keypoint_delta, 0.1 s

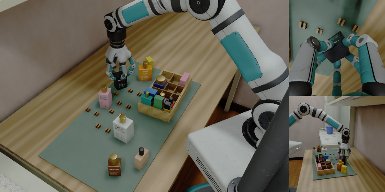R -101 704 887, 0 100 0, -49 0 87, 37, tips 0 -24 147, 31 -9 146, 15 23 147, -16 23 146, -31 -10 147. Base. Camera 1545, 1 69 73, 100 -1 0

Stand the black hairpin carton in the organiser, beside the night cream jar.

R500500500489500520511500481t500524484i465511477m480469475r520471478l537511478 B500500500
